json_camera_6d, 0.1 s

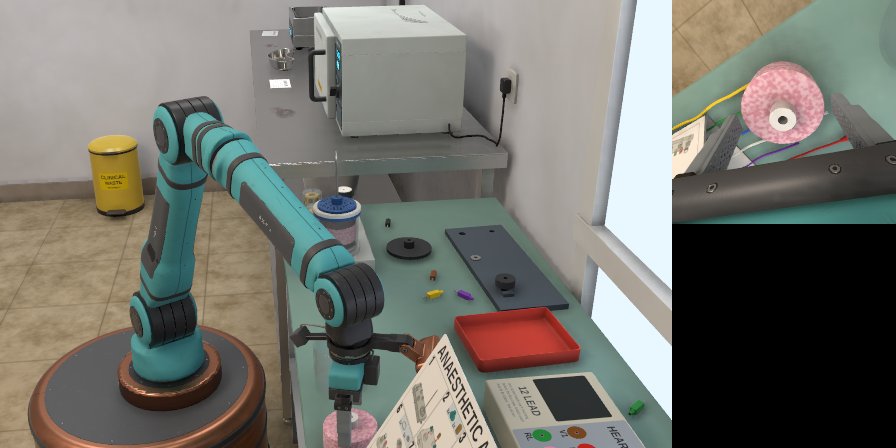R 23 309 1246, 1 91 41, 18 -41 89, 95. Base. Camera 849, -1 -91 -41
{"arm": {"position": [0.023, 0.309, 1.246], "rotation": [-0.983, -0.065, 0.172, 0.183, -0.409, 0.894], "gripper": 0.095}, "base": [0.000, 0.000, 0.000]}

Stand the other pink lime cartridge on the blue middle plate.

{"arm": {"position": [0.023, 0.309, 1.246], "rotation": [-0.983, -0.070, 0.171, 0.185, -0.409, 0.893], "gripper": 0.092}, "base": [0.000, 0.000, 0.000]}
